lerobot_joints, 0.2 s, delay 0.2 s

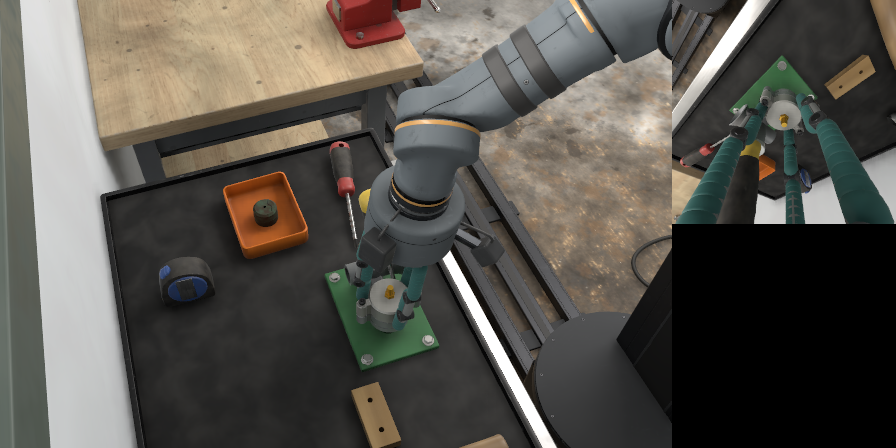R joints -55 65 66 63 -16 53 -22, 652 31 1041, 10 -5 -99, 1 100 -5, 53. Torso joints 989. Base. Camera 850 456 1775, -18 -60 -78, -95 32 -2
{"j1.pos": -54.8, "j2.pos": 64.7, "j3.pos": 65.8, "j4.pos": 62.8, "j5.pos": -16.5, "j6.pos": 53.0, "j7.pos": -22.1, "grip.pos": 42, "t1.pos": 989.4, "forward.pos": 0.0, "left.pos": 0.0, "turn_left.pos": 0.0}

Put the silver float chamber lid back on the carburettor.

{"j1.pos": -54.9, "j2.pos": 64.9, "j3.pos": 65.8, "j4.pos": 62.9, "j5.pos": -16.4, "j6.pos": 52.8, "j7.pos": -22.0, "grip.pos": 53, "t1.pos": 989.3, "forward.pos": 0.0, "left.pos": 0.0, "turn_left.pos": 0.0}
